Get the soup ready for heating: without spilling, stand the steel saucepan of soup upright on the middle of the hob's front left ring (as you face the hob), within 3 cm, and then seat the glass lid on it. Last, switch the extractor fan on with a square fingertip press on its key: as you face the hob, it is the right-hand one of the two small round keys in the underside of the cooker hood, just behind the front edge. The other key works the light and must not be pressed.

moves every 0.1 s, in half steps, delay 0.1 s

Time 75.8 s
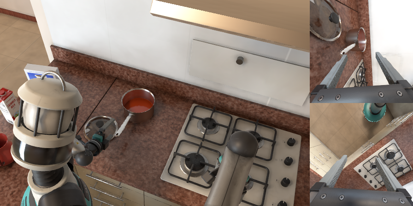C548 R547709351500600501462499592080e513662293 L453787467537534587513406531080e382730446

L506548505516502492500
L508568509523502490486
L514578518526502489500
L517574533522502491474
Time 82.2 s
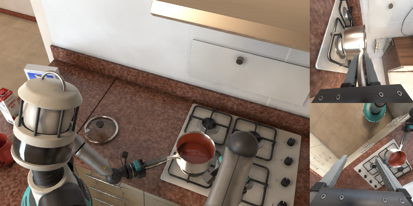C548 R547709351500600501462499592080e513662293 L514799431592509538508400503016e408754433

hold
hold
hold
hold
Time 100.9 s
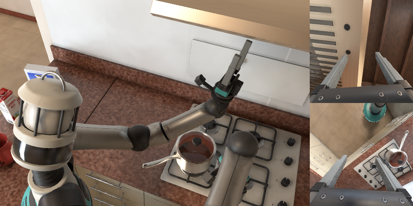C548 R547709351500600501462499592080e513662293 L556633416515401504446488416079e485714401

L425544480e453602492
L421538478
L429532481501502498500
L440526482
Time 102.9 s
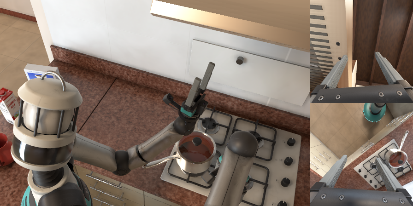C548 R547709351500600501462499592080e513662293 L532646410515401504446489416079e469744395

hold
hold
hold
hold
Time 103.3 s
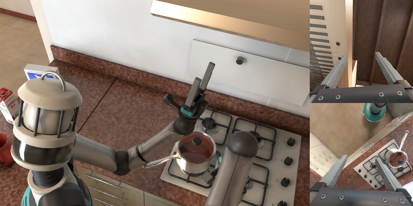C548 R547709351500600501462499592080e513662293 L532646410515401504446489416079e469744395

hold
hold
hold
hold
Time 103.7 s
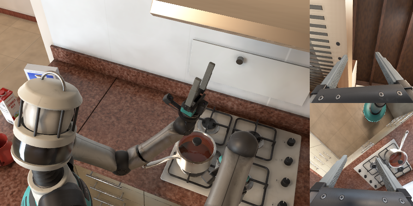C548 R547709351500600501462499592080e513662293 L532646410515401504446489416079e469744395

done
